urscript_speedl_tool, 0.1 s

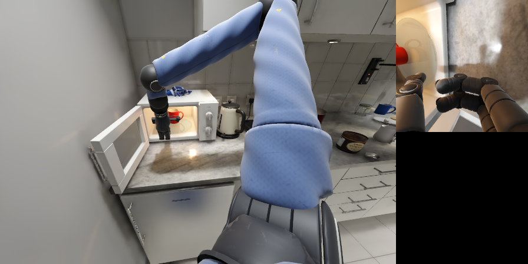R -179 388 638, -6 92 40, 8 40 -91, 44, tips 0 -92 177, 15 -26 123, -15 -26 123. Camera 438, 0 49 87, 100 0 0

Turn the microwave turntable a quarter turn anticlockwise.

speedl(in_tool([-0.062, -0.100, 0.148, -0.04, -0.06, -0.46]), a=5)
rq_move(181)
set_thumb([0.000, 0.000, 0.000])
set_index([0.000, 0.000, 0.000])
set_middle([0.000, 0.000, 0.000])
